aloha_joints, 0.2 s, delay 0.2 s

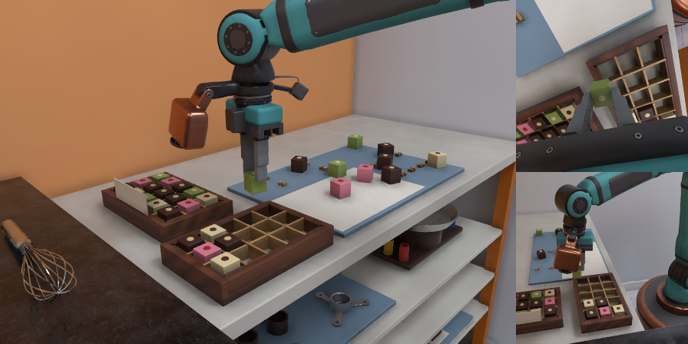R joints -39 6 98 0 76 -57, 571 404 111, 0 0 -100, -100 -10 0, 29. Camera -91 720 371, 85 -41 -34, -45 -89 -3
[-0.672, 0.100, 1.716, -0.007, 1.321, -0.993, 0.26]

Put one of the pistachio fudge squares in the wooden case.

[-0.779, 0.128, 1.722, 0.005, 1.289, -1.082, 0.25]
